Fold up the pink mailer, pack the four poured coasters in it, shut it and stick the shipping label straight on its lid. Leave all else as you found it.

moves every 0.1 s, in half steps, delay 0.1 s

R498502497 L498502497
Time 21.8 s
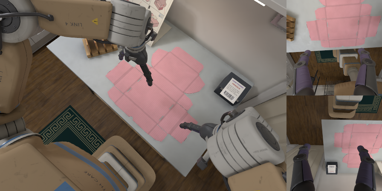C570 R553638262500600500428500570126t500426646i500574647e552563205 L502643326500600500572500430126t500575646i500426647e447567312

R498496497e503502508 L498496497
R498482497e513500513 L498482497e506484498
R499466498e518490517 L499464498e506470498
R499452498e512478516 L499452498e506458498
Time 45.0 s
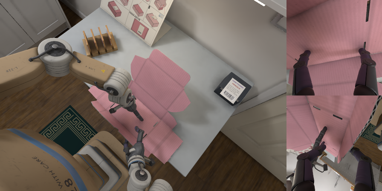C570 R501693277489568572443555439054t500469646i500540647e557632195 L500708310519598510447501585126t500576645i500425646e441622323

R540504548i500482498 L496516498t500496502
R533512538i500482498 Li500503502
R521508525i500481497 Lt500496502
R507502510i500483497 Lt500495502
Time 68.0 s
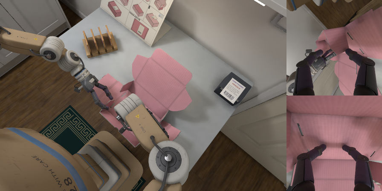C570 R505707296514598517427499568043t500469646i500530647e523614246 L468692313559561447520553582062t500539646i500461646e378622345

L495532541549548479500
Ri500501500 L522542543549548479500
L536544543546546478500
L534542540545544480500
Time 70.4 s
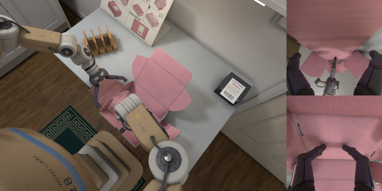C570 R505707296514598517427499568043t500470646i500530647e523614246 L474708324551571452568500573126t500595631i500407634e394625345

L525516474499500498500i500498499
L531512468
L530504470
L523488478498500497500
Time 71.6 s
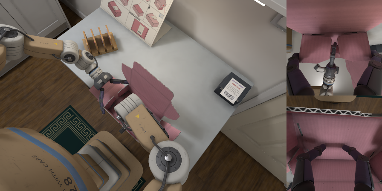C570 R505707296514598517427499568044t500469646i500530647e523614246 L483699316565547440568500573126t500595632i500404633e393631342

L500504497
L500504497t500498501i500502501
Rt500499502
R499510496
R500482493508498511500
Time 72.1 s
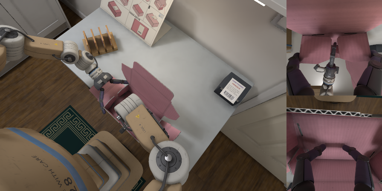C570 R505707296514598517427498568044t500469646i500530647e523614246 L483699316565547440568500573126t500595632i500406634e393632342

R503446488516496518500
R513410481518496521500t500500499 Li500499500
R521396475517496520500t500501499e591436441
R531398465517494520500t500501499 Le505494504
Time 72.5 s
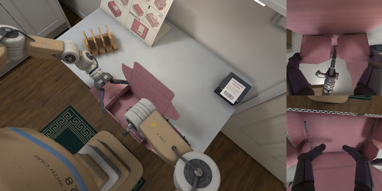C570 R508691293501596528426482565045t500469647i500530647e540606237 L483700316564547440568500573126t500594632i500405633e393632342

R543408454517494520500
R563438437517494520500
R579466422518494521500 Li500502501
R589480412519494523500
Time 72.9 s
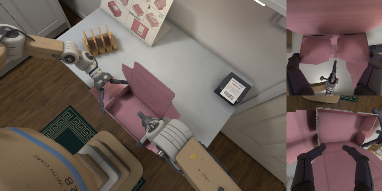C570 R522676280485590541428462558044t500469646i500530647e559601212 L483700316565547440568500573126t500594632i500405633e393631342

R591482408521494522500
R591484408521492522500 Lt500500501
R587488416520492520500 Lt500501500
R586510432519494519500
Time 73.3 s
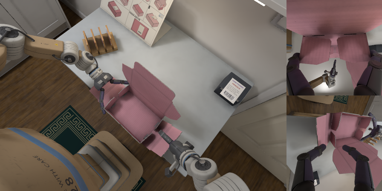C570 R540673262470580552432443547044t500469646i500530647e565605175 L483700316565547440568500573126t500595632i500405633e393631342

R576538452515496517500
R570568471513496515500e495524484 Lt500499500
R557584490511496512500e498532514
R534582510509498508500e501540539
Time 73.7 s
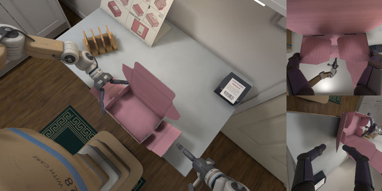C570 R553685257461572558437433540044t500469646i500530647e564610168 L484700316565547440568500573126t500595632i500405633e394631342

R506570525506498505500
R478546541
R458526548
R451496548
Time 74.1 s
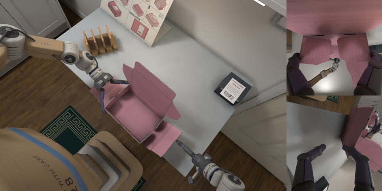C570 R549695266458569559439431537044t500469646i500530647e564617177 L483700316564547440568500573126t500595632i500405633e394631342

R452476543
R454470542
R454474542
R455482540
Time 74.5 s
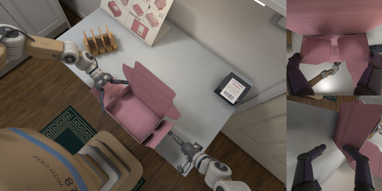C570 R541690274459569559438431538044t500469646i500530647e564617182 L483700316565547440568500573126t500595632i500405633e393631342

R459486535
R474492522
R488498507
hold
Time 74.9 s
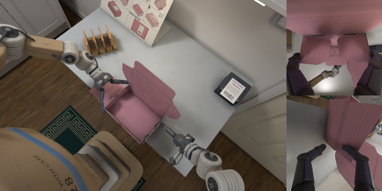C570 R535688279459569559438431538043t500469646i500529647e563618186 L483700316565547440568500573126t500595632i500405633e393631342

hold
Rt500506500i500495500 Lt500498501i500503502
R499500498 L502500499t500494504i500510506
Rt500502500i500499500 Lt500490506i500517509
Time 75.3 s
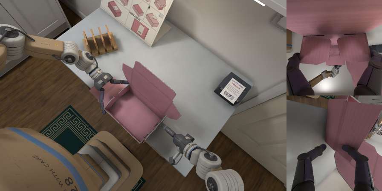C570 R535688279459569559438431538036t500473647i500526647e563618186 L484700316565547440568500573126t500594632i500407634e394631342

R497502500500502497500t500505498i500493498 L502500499t500489506i500518509
R485498513498504484500t500501500i500498500e503486520 L502500499t500489506i500516507
R472494526498506470500 Lt500491505
R468492528497508462500
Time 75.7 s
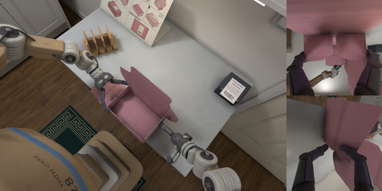C570 R532687283471575560431440540029t500475646i500521646e564616189 L484699316565547440568500573126t500584638i500421641e394631342

R471494524499508461500i500502501 Lt500494504i500507503
R474498519499510461500i500505502 Lt500493504i500508504
R477502512499512461500i500508503 Li500509504
R479508508499516461500i500510503 Lt500492504
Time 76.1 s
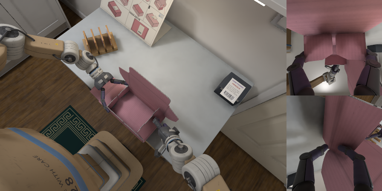C570 R529686286497580560420462547025t500475646i500517645e562614199 L484699317565547440568499573126t500583639i500421642e393631342

R480510507500516463500i500512503 Lt500492504i500510504
R484514505500518463500i500512503
R487520502500518463500i500513503 Lt500492504
R488524501498518464500i500512503
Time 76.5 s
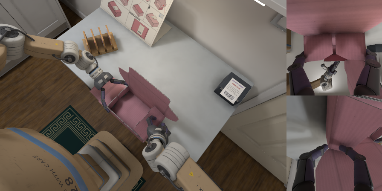C570 R527688287522577560419480556030t500475646i500522646e555616215 L484699317565547440568499573126t500583640i500421642e393631342

R490524500501518467500e423518601 Li500510504
R493516500502512479500i500508502e438508571
R497508500500506490500e469504532
R500506497i500504501
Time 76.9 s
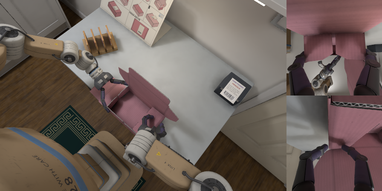C570 R526691288538572558422491562037t500475646i500529648e545619229 L484699317565547440568499573126t500583640i500421642e393631342

Ri500502500
Ri500501500 Lt500494503i500508503
Ri500499500 L501502494498500501500t500498501i500503501
R502508496i500498500e495486506 L504502495498498501500t500501499i500499499
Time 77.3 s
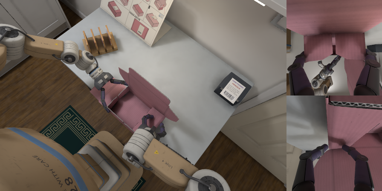C570 R526691288538572558422492562037t500475646i500529648e544619229 L484699316565547440568500574126t500583640i500420641e393631342

R502522496498502494500i500497500e484490519 L504502495500498500500t500502499i500498499
R505538496499504488500e474510522 L505500496500498500500
R504548499501506487500i500496499e470528517
R502550499500506490500i500496499
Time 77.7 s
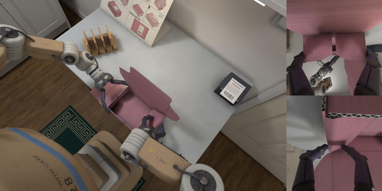C570 R526696288544569557423496564035t500475647i500527647e540621233 L485699316566547441567500574126t500586638i500417640e393631342

R499548498500506493500 Lt500499500
R496546498500506493500t500501499i500496499 L500502497i500502501
R498532497i500496500 Li500503501
R498514497
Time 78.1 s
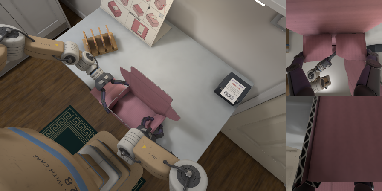C570 R526704288549567556425499567034t500474646i500525646e535627234 L485699316566547441567500574126t500585638i500417640e394631342

Ri500498500
Rt500505499i500495499 Li500503501
R500502497499500498500t500510497i500489496
R502504496496500495500t500517494i500478491
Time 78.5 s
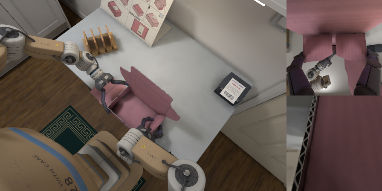C570 R526704288549567556425500566030t500475646i500522646e535627234 L485699316566547441567500574126t500586638i500418639e394631342

R502504496494500492500t500524490i500468485 Lt500498501i500503502
R502502493500500500500t500522491 Lt500502499i500496499
R502500493507500510500t500521491i500481492 Lt500499501i500501501
R502500493512500513500t500520492i500486495 Lt500497502i500506503
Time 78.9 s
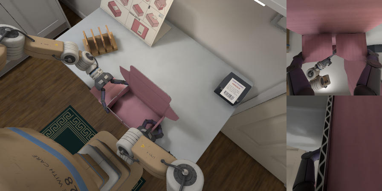C570 R527705287550567556425500567003t500486643i500506640e536627234 L485699316566547441567500574126t500587637i500415638e393631342

R504500495513500515500t500514495i500491498 Lt500497502i500506503
R502500493513500515500t500507498i500498501 Lt500498501i500503502
R502502493512500513500 Lt500499501i500501501
R502502493507500510500t500505498i500498499 Lt500500501i500500501
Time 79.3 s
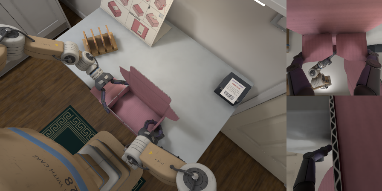C570 R528705287543566562426487566005t500487644i500509643e541621232 L485699316566547441567500575126t500586638i500416639e393631342

Rt500508498i500493498 Lt500501500i500499500
Rt500507498 Li500499500
Li500499499
Rt500508497i500490496 Lt500501500i500498499
R498504501495500494500
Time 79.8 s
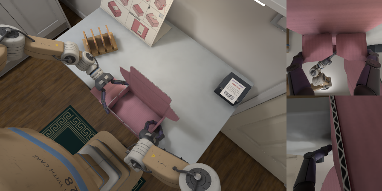C570 R528705286542566562426484566005t500488644i500510644e541619232 L485699316566547441567500574126t500588637i500414638e393631342

R498506501491500487500t500509497 Li500498499
R496506501485500483500t500508497i500490497
R497508500485502483500 L502500499t500499500
R497512500493502488500i500492498
